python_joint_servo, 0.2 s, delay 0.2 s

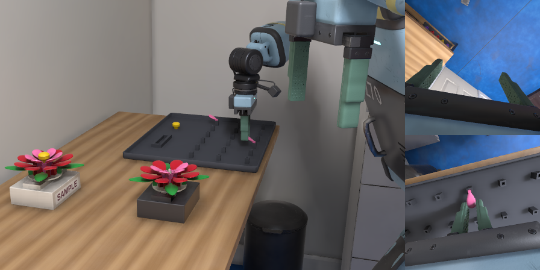R joints 75 92 -76 127 78 -71 53, 310 -430 41, -4 2 -100, 27 96 1, 16. L joints 131 76 -72 129 -64 113 -107, 321 345 331, 1 0 -100, -25 97 0, 110. Torso joints 431. Base. Camera 475 902 470, -3 -95 -31, -100 3 2
right.servo_j([1.312, 1.609, -1.322, 2.221, 1.359, -1.239, 0.917])
right.gripper.move(0.016)
left.servo_j([2.283, 1.335, -1.253, 2.260, -1.114, 1.975, -1.861])
left.gripper.move(0.110)
torso.move(0.431)
base.move(0.000, 0.000, 0.000)

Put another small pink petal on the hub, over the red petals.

right.servo_j([1.351, 1.618, -1.262, 2.254, 1.418, -1.318, 0.953])
right.gripper.move(0.014)
left.servo_j([2.283, 1.335, -1.254, 2.259, -1.115, 1.975, -1.861])
